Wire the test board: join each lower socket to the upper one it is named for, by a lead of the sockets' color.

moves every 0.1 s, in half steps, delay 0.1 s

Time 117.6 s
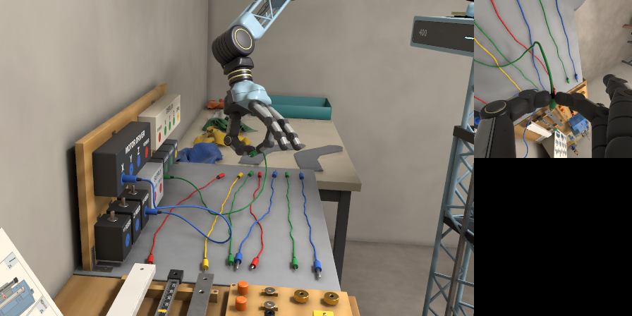C518 R515589537524587456577455454004t500485658i530594677m500513661r470591678e559474650

R471504599491534488500i500501499r500503499
R471504599489534488500t500513492m500478486r500505498
R473506598489534488500t500516490m500474483r500504498
R471502599489534488500i500500499r500502499e564532547
R473502598487534489500t500513492i500499500m500478486r500500499e570536546
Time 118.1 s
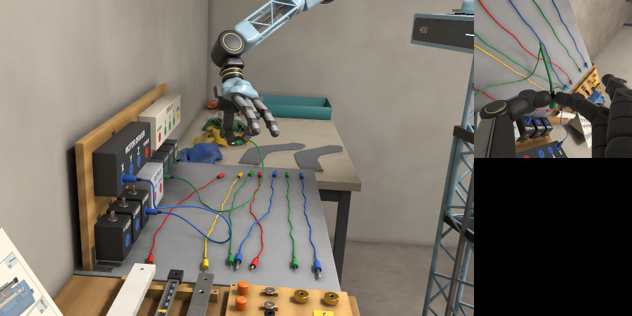C518 R507589563518579442554443438004t500485658i530593677m500512661r470592677e577481666

R473502598488534490500e567538540
R471500599486534493500t500516490i500501500m500475483r500501500e561534533
R473506596486534493500t500513492m500478486r500501500e562540531
R469502599486534493500t500516490m500475483r500501500e561536527
R471504597485534495500t500518488m500471479e556538522
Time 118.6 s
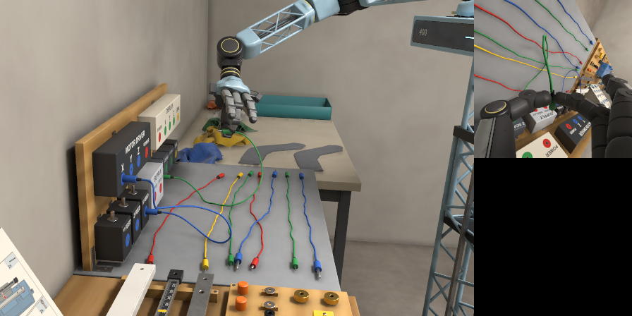C518 R499590589504570429527431433004t500485658i530594677m500512661r470594676e595491676

R466502588483534496500t500520486m500468476e549542516
R461502574483532496500t500522485i500501500m500466473r500501500e537548508
R451502556481532498500t500524482m500463469
R443502539482532500500
R439500522482530500500
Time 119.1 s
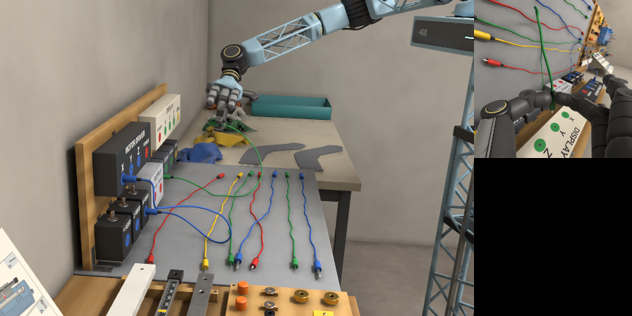C518 R489590610484558420504420440004t500485658i530595677m500512661r470595676e606503679

R441500509482526502500
R461500501488516503500
hold
Rt500523484i500499500m500464471r500499500
Rt500520486i500497501m500468476r500495502
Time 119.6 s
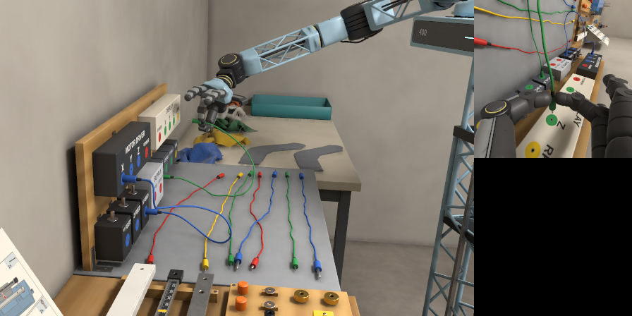C518 R477590613469548418495413451004t500485658i530595677m500512661r470595676e606512677

R500500498t500517489i500494502m500472481r500493503
Rt500513491i500494502m500477485r500493503
R500500498t500512492i500497501m500480487r500498501
R501500496i500502499r500503499
hold
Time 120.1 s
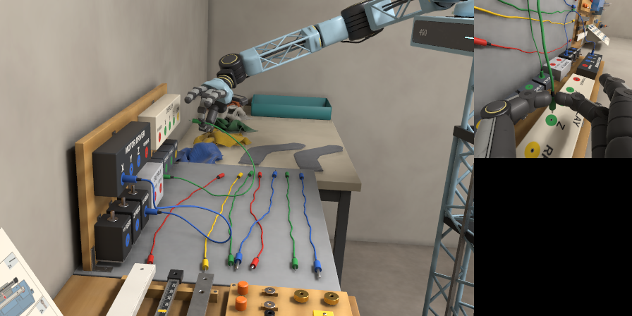C518 R477590613469548418495413451004t500485658i530589679m500512661r470588679e606512677

Ri500504498r500505498
hold
hold
R482502500498500500500
R463504500496500501500
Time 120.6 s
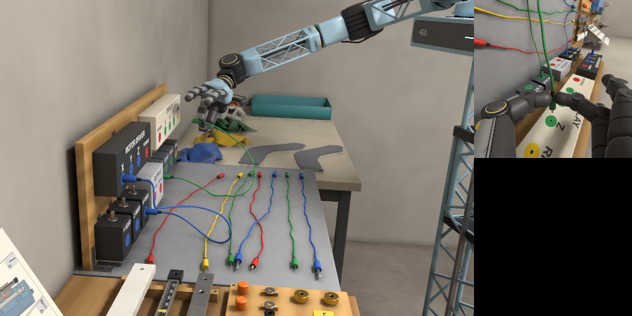C518 R477590613469548418495413450004t500485658i530593677m500512661r470593677e606512677

R454506498496500501500
R457504499496500501500
R470504496
R478504495i500501500r500501499
R484504493
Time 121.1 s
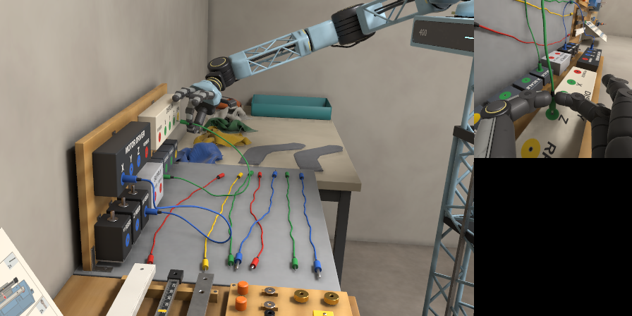C518 R468591613469545416496412454004t500485658i530593676m500512661r470593677e597516672

R487502495
R491502498
R494500501500502500500t500514491m500476484
R495498505t500516489m500473481
R496496509t500519487m500470478
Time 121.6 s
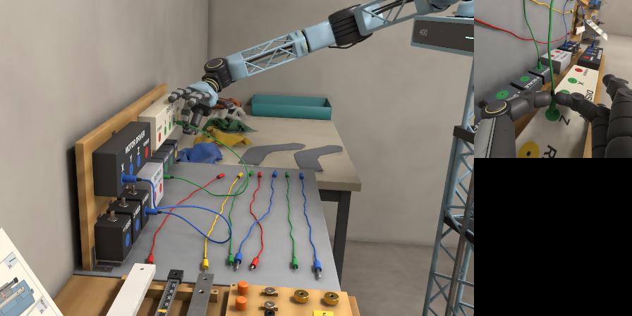C518 R465592611469545417496412454004t500485658i530594676m500512661r470594676e594517670

R496496509t500521485m500467474
Rt500523484m500464471
R495498505t500524482m500463469
hold
hold
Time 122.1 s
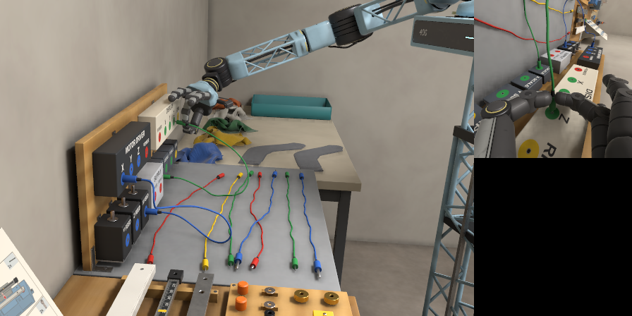C518 R465591612469545417496412454003t500486658i530594676m500512661r470594676e594516670

R493498506
R491498506
hold
hold
R485498507
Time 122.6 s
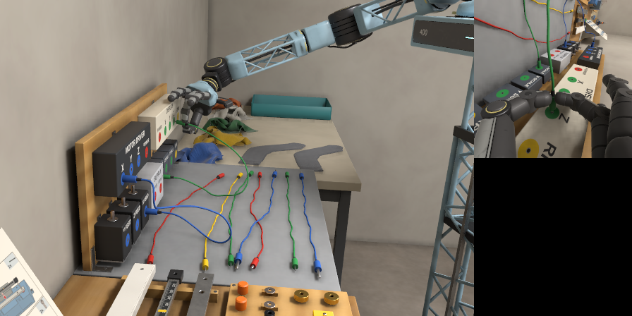C518 R465591612469545416496412454003t500486658i530594676m500512661r470594676e594516670

R477498509
R474498510
R473498508
R477498509
hold
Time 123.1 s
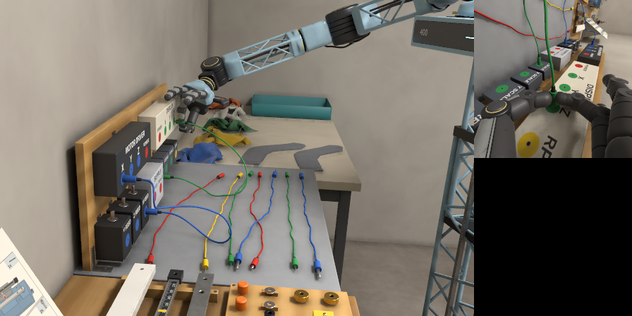C518 R462591613469545416496412454004t500486658i530594676m500513661r470594676e591516669

hold
hold
hold
hold
hold
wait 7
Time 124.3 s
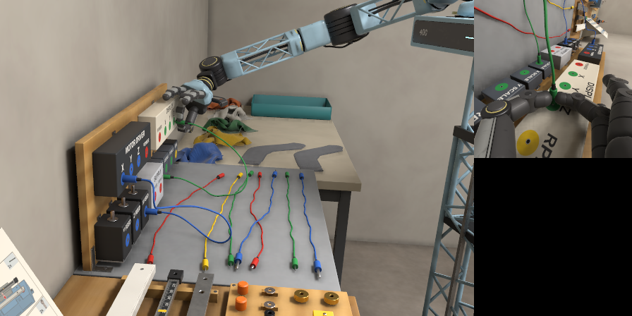C518 R461591613469545417496412454004t500486658i530594676m500513662r470594676e590516668

hold
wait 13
R498500500t500515491m500474483
R502500498500500500500t500503499m500495498e504506501
Rt500499500m500500501
R502502498m500501500
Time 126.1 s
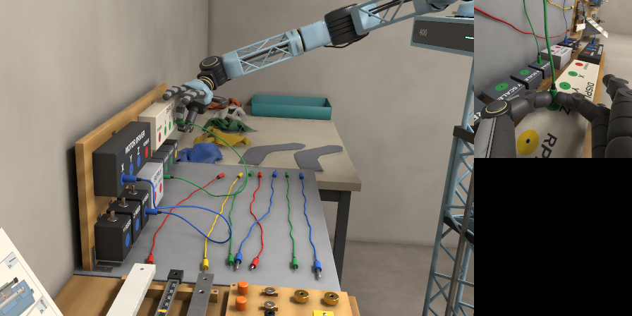C518 R461590614469545417496412454004t500485659i530594676m500513662r470594676e591517668

R512502497t500499500
R523502495t500499500m500501500
R529500493500504502500t500495499m500503499
R525500494501512506500t500491499i500514493m500507498r500514493
R517502492501520512500t500491499i500517491m500507498r500520489
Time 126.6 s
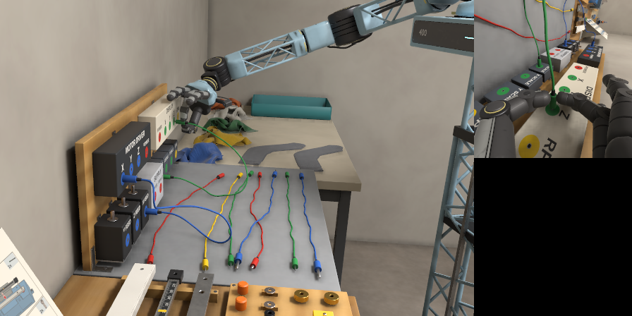C518 R465591613468545417496412453009t500483658i530594676m500516662r470594676e595517671

R506500492501524514500t500496500i500517490m500504499r500520488
R501500496500516510500t500500501i500516489m500500499r500516489
Rt500502500i500514490m500499500r500512491
Ri500510492
Ri500505495r500504496
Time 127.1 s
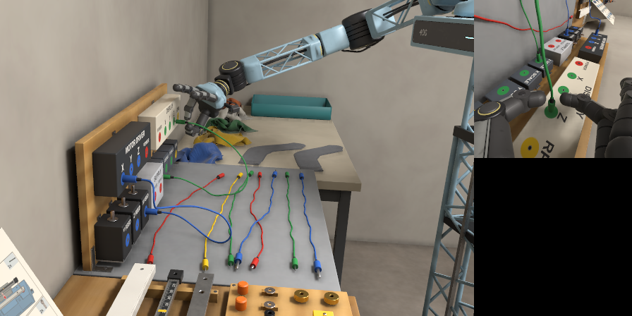C518 R467591611453543423496412453021t500477658i530619662m500521660r470620661e607520675

hold
Ri500502498
Rr500505496
Rr500505496
hold
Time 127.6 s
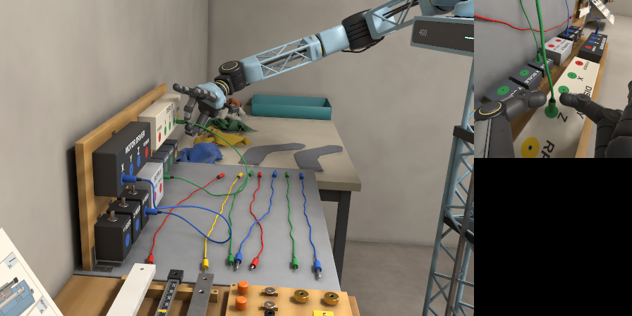C518 R467591611453543423496412453020t500478658i530624657m500521660r470621661e607520675

Rr500502498
hold
hold
R502498500t500503500m500496500
R504498499t500505500m500495500
Rm500495500
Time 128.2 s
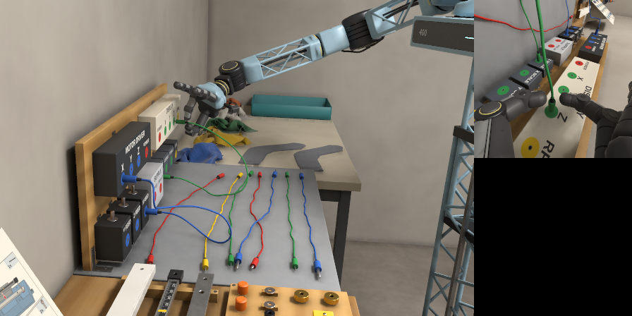C518 R467591611453543423496412453019t500478658i530625657m500520660r470624657e607520675

Rt500504500m500495500
Rt500503500m500495500
Rt500503500m500495500
Rt500504500m500495500
Rt500504500m500495500
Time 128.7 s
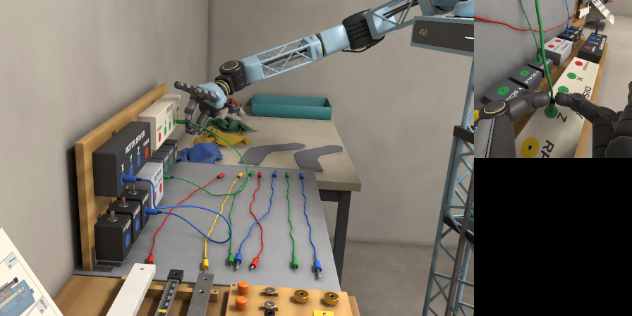C518 R467591611453543423496412453005t500484658i530625657m500512660r470624657e607520675

R496500499t500503497i500499501m500493496r500499501
R490500500t500513492i500496504m500479486r500495504
R486500501t500521485i500493506m500468474r500493506
R482500504t500523484i500492506m500465471r500492506
R479498505i500492506m500466473r500492506
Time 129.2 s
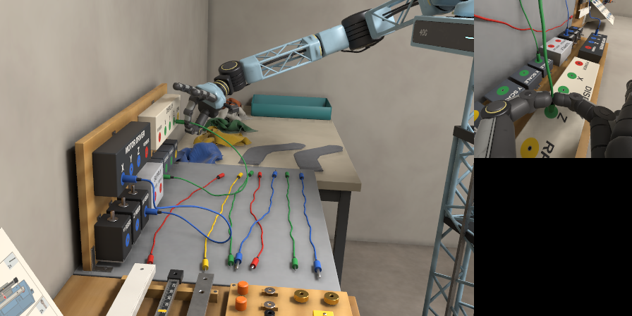C518 R466591611453543423496412454000t500486657i530621660m500509659r470621660e606520675

R477498505i500492506r500492506
R477498505i500492505r500492505
Ri500492505r500492505
Ri500492505r500492505
Ri500492505r500492505
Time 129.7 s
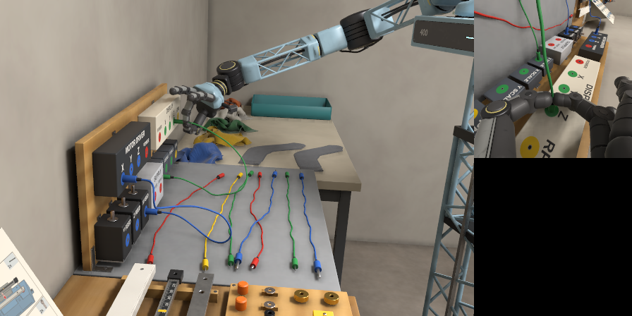C518 R465591612453543423496411454000t500487656i530609669m500508658r470608669e605520674

R482498502i500492505r500492505
R478498503i500491504r500493503
R474498504
R472498504
Ri500498501r500498501
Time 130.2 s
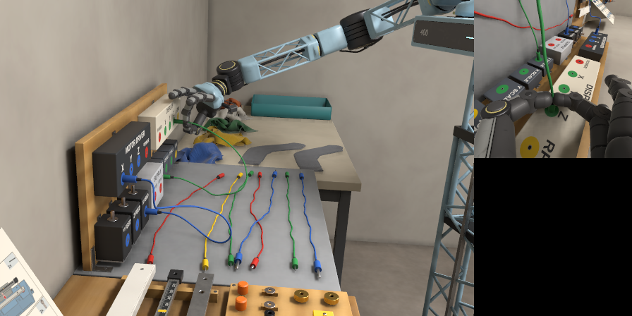C518 R465591612453543422496411454000t500487656i530596675m500508658r470597675e604520674

hold
hold
R490498502t500519488i500503499m500470478r500502499
R502500502500500500500t500508495i500513493m500485490r500514493
R506500499t500494500i500519489m500506499r500523486
Rt500489501i500522486m500513501r500521486
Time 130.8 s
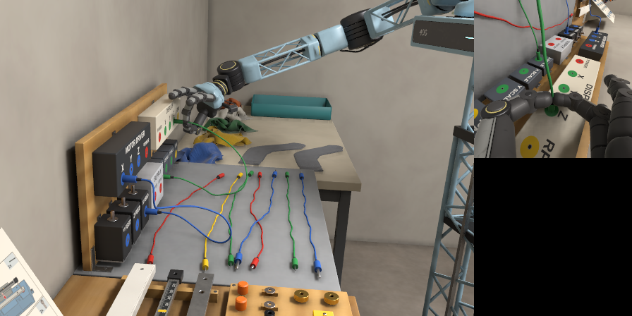C518 R465591612453543423496411454000t500487656i530598674m500509659r470599674e605520675

Rt500488502i500519486m500515502r500515489
R502500502r500510492
Rt500497501m500504501
Ri500503498
R499500496m500499500
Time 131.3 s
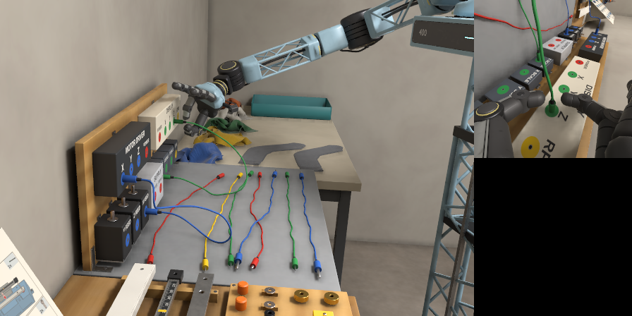C518 R466591612453543423496411454025t500475658i530623657m500523660r470624658e606519675

hold
hold
hold
hold
R504498501
R516494509
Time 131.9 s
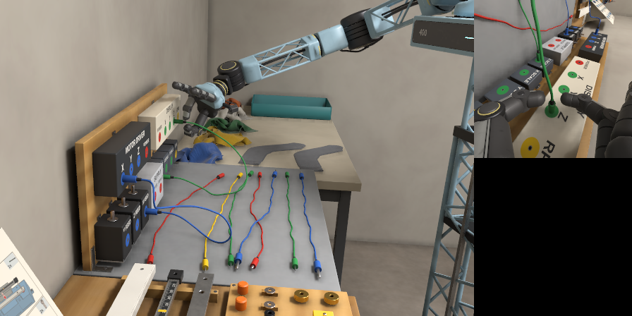C518 R466591611453543423496411454024t500475658i530625657m500522660r470624657e606520675

R528490516504500499500
R537486518516500498500e530454526
R540486514528500498500
R536490506534500496500
R529494502536500496500e490386521
